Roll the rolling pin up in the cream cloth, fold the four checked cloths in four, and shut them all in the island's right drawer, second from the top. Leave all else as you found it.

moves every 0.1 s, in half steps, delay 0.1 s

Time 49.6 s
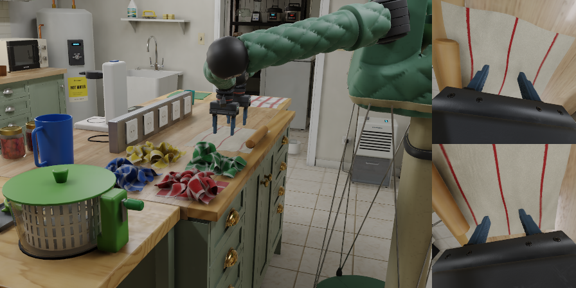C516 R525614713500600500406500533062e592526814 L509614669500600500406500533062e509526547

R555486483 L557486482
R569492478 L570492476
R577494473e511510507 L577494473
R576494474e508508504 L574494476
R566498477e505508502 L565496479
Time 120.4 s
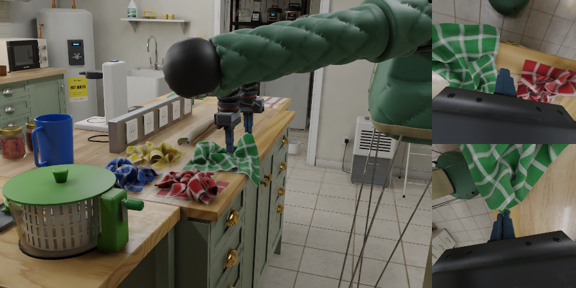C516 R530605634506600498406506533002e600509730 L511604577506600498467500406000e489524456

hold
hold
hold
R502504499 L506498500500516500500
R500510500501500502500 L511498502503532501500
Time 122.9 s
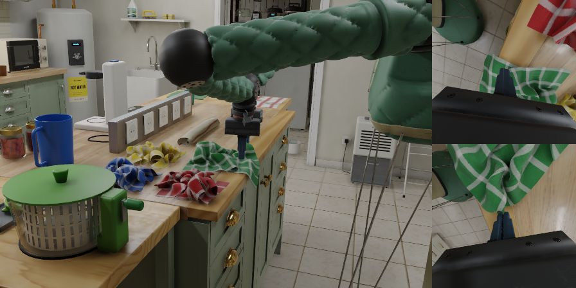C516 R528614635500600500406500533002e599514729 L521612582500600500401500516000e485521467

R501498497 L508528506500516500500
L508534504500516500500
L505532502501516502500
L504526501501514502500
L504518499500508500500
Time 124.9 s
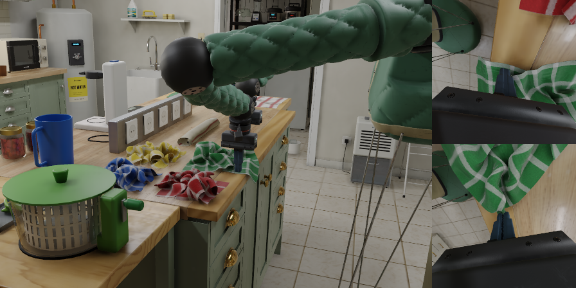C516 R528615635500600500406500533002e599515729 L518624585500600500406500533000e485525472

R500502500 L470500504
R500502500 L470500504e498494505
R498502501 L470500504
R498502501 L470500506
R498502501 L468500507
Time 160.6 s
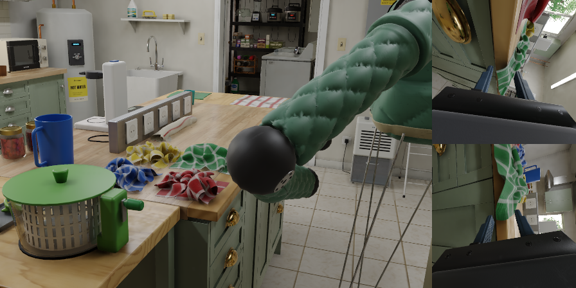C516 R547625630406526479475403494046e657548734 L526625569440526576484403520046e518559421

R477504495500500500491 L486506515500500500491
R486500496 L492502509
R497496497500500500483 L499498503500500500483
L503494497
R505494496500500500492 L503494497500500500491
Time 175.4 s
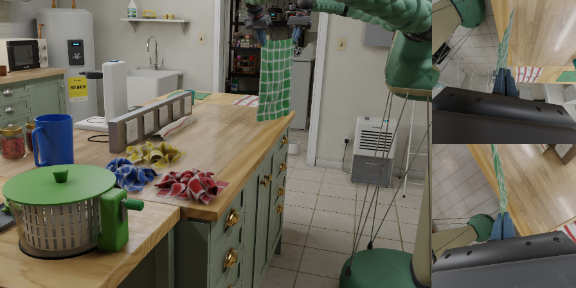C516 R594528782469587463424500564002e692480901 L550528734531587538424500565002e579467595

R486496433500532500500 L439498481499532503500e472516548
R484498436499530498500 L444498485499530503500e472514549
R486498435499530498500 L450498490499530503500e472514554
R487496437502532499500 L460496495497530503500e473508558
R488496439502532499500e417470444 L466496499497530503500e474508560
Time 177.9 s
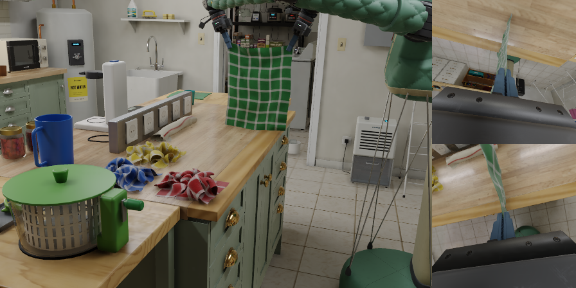C516 R578535722459591511533503594002e622457836 L516535745539591484533503594002e563473646

R527540567496500501500 L526538563497500503500e492528575
R529542568496500501500 L528542564497502503500e492534581
R528540564496500501500 L525540561494500502500e494536582
R526538563496500501500 L525538561494500502500e497534584
R524538559496502501500 L524538557e498536577
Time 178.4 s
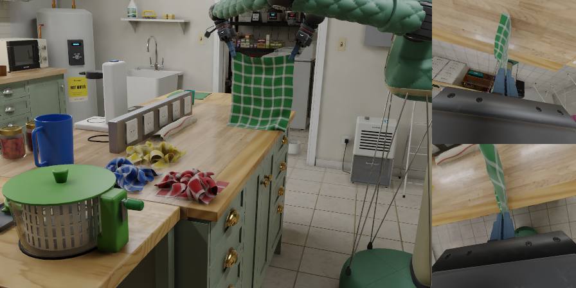C516 R584546739458590508533507594002e631464854 L522546761538590479533508594002e561477660

R523538556496502501500 L523538556497500503500e500536576
R522538554496500501500 L522536554e501536578
R522536552496500501500 L522536554496500501500e504536581
R522536552496500501500 L521538550496500501500e505540578
R522540552496500501500 L522540552496500501500e509540582
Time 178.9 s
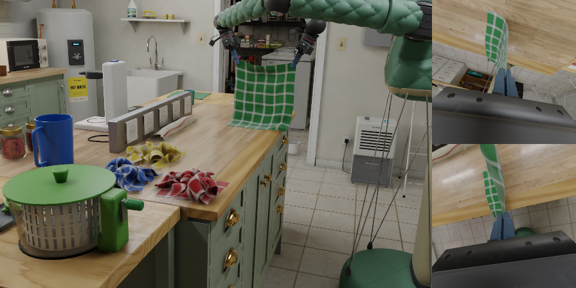C516 R590558756457590504533511594002e644475871 L528558778537590476533512594002e562484678

R520540552496500501500 L522538552497502503500e511540581
R521538548496500501500 L519536550497502503500e512542580
R520538546496500501500 L520538546496500501500e515540582
R518536547496500501500 L520536546496500501500
R519534544496500501500 L519534544497500503500
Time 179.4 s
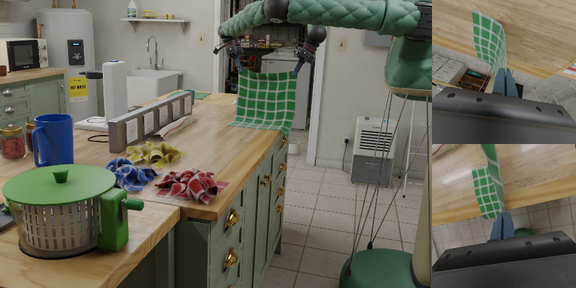C516 R595569770456590501533515593002e658484884 L533569792535589473533515593002e564490694

R519534544496502501500 L519534544
R519532544e551528533 L517530543498500501500
R517530543498500501500e553522533 L519530542498500501500
R516528541e553520533 L518530540
R518530540498500501500e551526527 L518528540499500503500
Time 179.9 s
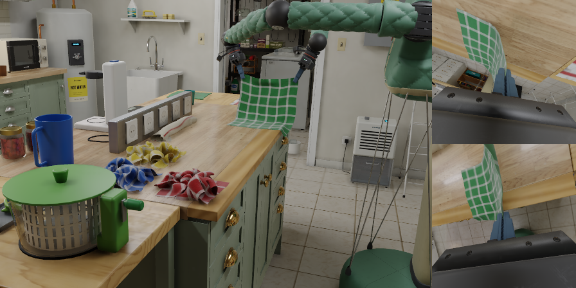C516 R599578783455589498533518593002e672491894 L538578804534589471533518593002e568497707

R518528540e551524525 L519528542
R518528540e551520525 L518528540498500501500
R518528540498500501500e551520521 L517528538
R515526539e549518519 L517526537
R515526537e549518521 L517526537499500503500
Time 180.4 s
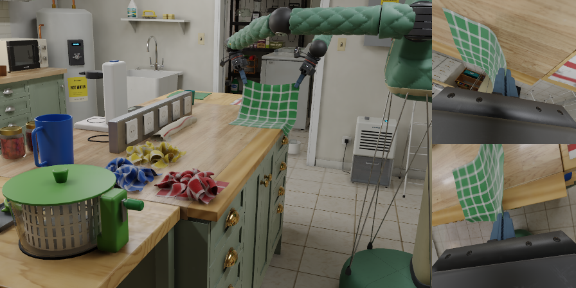C516 R604586794455589497533520592002e686495900 L542586816534589470532519593002e574504720

R517524537498500501500e551516519 L515524537
R516524535e548514517 L516522535498502501500
R515522533e540514512 L517520530
R509512520e527506510 L512512517
hold
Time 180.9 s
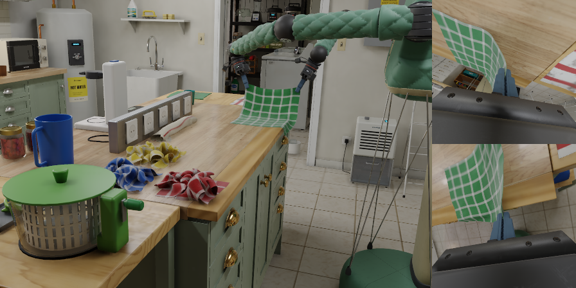C516 R607593804454589496532521592002e697498904 L545593826534589468533521592002e581510732

hold
hold
hold
L504496499
hold
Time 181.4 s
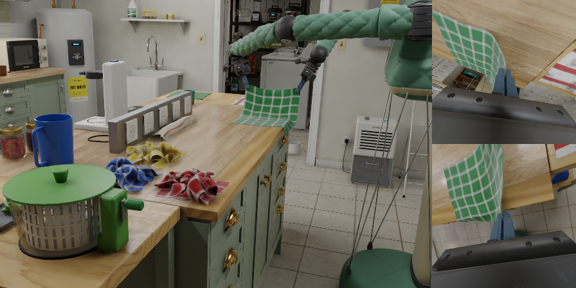C516 R607593804454589496532521592002e697498904 L545593826534589468533520592002e581510732

hold
hold
hold
R495488472506500498500 L494490470506500498500
R487482449513500495500 L487482449513500495500
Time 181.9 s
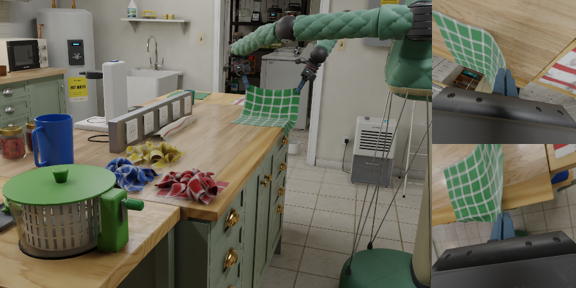C516 R607593805454589496532521592002e697498904 L545593827534589468533520592002e581510732

R482480434519500494500e389484457 L480480433519498494500e459496427
R483484436519502494500e389482453 L482484434519498494500e464500432
R486488441519502494500e399484450 L486486439519500494500e472502438
R490492444519500494500e400488447 L490490444519500494500
R490498446519500494500e399494439 L490496446519500494500
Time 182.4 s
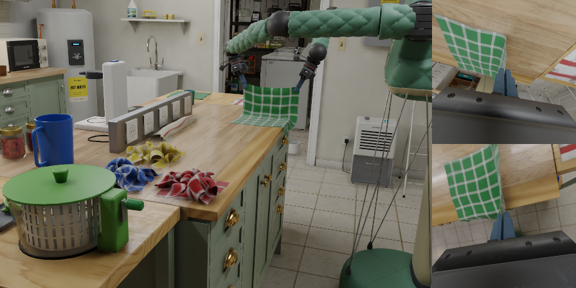C516 R603590791459591510534505594002e670494893 L541590812538591482533505594002e569505709

R487504443521500493500e394496430 L488502445518500492500
R484510442521500493500e395498422 L485508444520500491500
R484514440521500493500 L484514440521500493500
R484516442521500493500 L484518442521500493500
R488520445521500493500 L488520445521500493500
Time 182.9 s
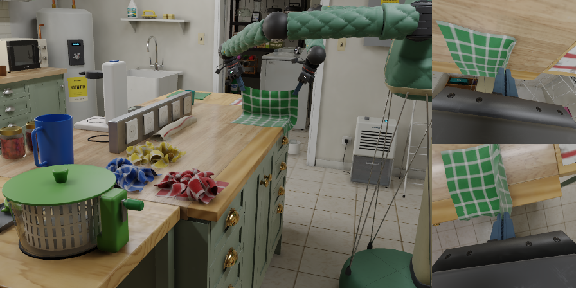C516 R599592776464590526533486593002e643492874 L537592798544590498533487593002e562508686

R488518451521500493500 L489518449521500493500
R492518456519500494500e436512424 L489516455521500493500e498542456
R492520463516500497500e447512431 L490520459519500494500e500540464
R491520467512500498500 L490518463518498496500
R492520469510498499500 L490518465516498497500
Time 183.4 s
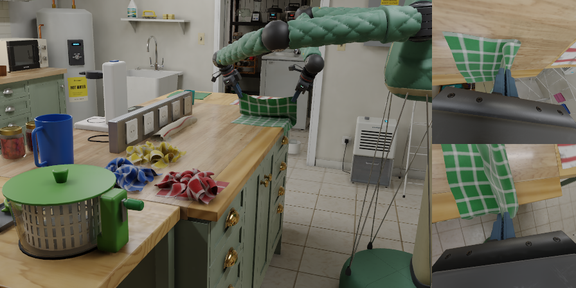C516 R595598763469585542532468589002e622496851 L533598785550585515531466589002e560517664

R494522470510498499500 L491522467516500497500
R494522475510498499500 L492522469516500497500
R494522475510500499500 L492522471516498497500
R494522477510500499500 L492522471516498497500e507538483
R497522478510498499500 L493522473516498497500e508536485
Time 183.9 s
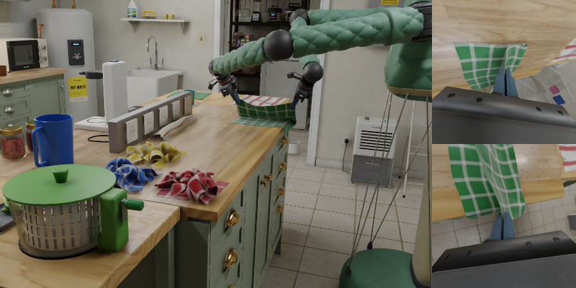C516 R592604756470582549530459586002e615502838 L530604776552581527529453583002e562525653

R495522480511498501500 L494522475516498497500
R496522482509500501500e480514460 L497520480516500497500
R497520484508500499500e483516463 L495520480516500497500
R497518484510498499500e484516465 L496518482516498497500
R497518484508498497500 L498520482514498497500
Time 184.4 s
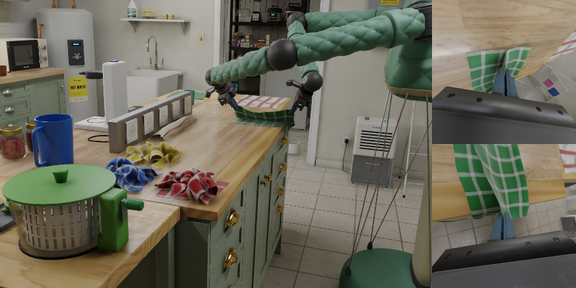C516 R590611750470577556529452582002e609506827 L527611770554575539527441576002e564534644

R496518482506500498500 L496516482510500499500
R497516484506500498500 L497516484508500497500
R497516486506500498500 L498514488508500497500
R498516488506500498500 L498514488508500497500
R500516487506500498500 L498516488508500497500
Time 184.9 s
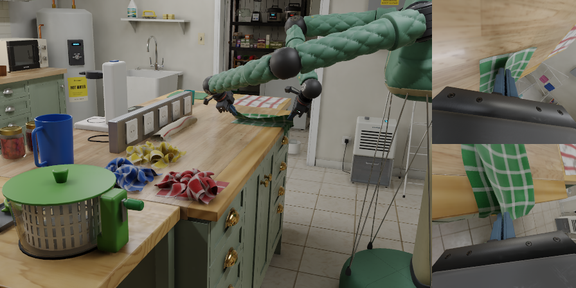C516 R589615746471575560528447580002e607509821 L526615766555570545525434571002e566538641

R501514489506500498500 L498514488508500497500
R499512490506500498500 L499512490508500497500
R500506494 L501506496e501514523
L502500499502500499500
R503498503 L503496503
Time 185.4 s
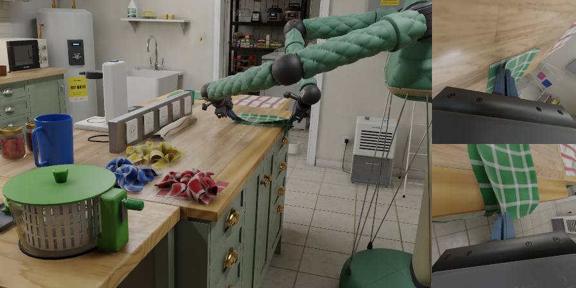C516 R588619743473572563527443577002e606513815 L525620763557566549523429567002e567542639

hold
hold
hold
R503498501 L503496501
R504498505 L504494505
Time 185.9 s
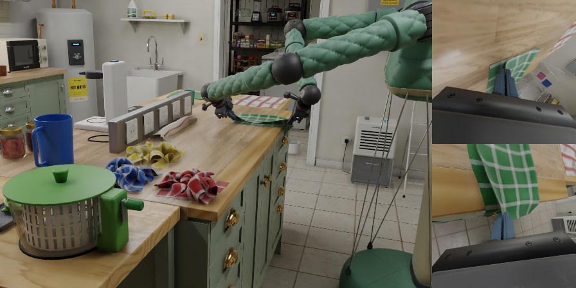C516 R588620744473573563527443577002e606513816 L525620763557566549524429567002e567542639

hold
hold
R503498501
hold
hold
R503500501 L501498497
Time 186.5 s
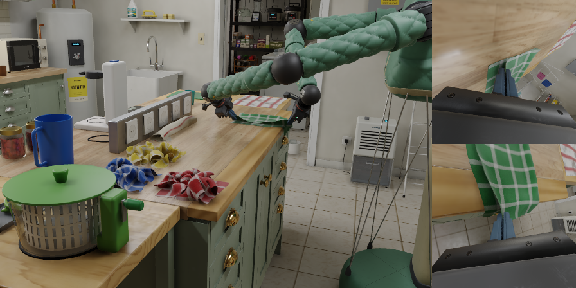C516 R588620744473573563527443577002e606513816 L525619764557566549524429567002e567542640

R502502499 L501500496
R502504499 L500502494
R502504499 L501502496
hold
hold
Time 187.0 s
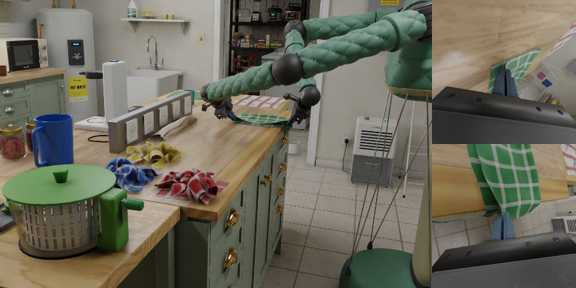C516 R588621744473573563527443577002e606514816 L525620762557566549524429567002e568543639

R504498501
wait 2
L502496499
R503496501500500500510 L502496499500500500510
R503494501500500500507e498496494 L504494499500500500507
R503492501501500502512 L504492501500500500504
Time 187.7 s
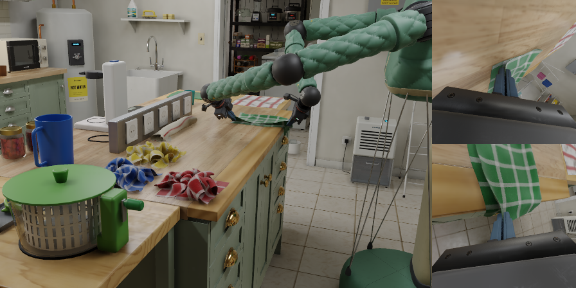C516 R588621744473573563527443577002e606514816 L525620762557566549524429567010e568543639

R503490501 L503490501
R504490499500500500500 L503488501500500500508
R503490497 L499488498
R504488492500500500504 L496488493
R506486487 L492486488
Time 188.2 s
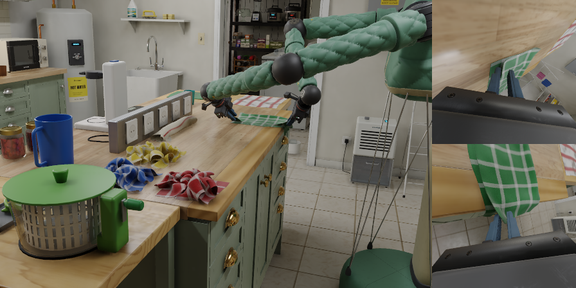C516 R588619744473572563527443577014e605512815 L525619762557565550523429567016e568542639

R509484482 L489484487500500500504
R508482480 L487484486
R509478478500500500505 L486480484500500500503e496494518
R510476480 L486476484
R511470477 L483470482
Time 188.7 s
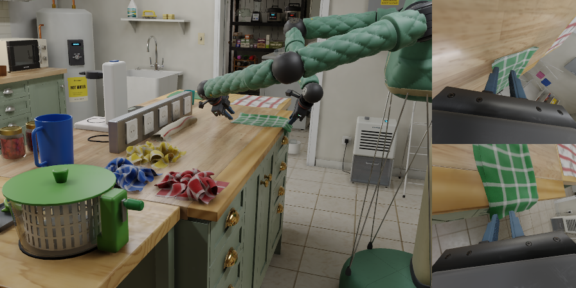C516 R589616739472572563527443577023e604512812 L521615758557565550523429566023e567541637

R511464477e492478477 L483468480
R510468480e490466472 L484470484
R507482489 L493482492
R504494499500500500503 L502494499498500501503
R503498503
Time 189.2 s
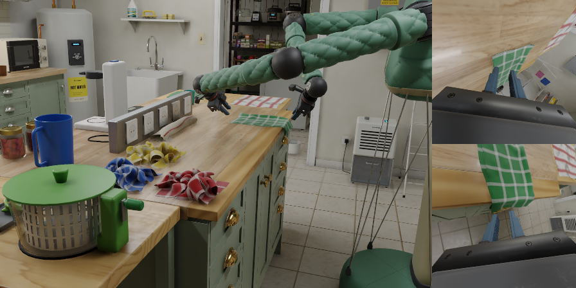C516 R591609734472572563527443577023e603506807 L516609754557565550523429566023e567537635

hold
hold
hold
hold
hold
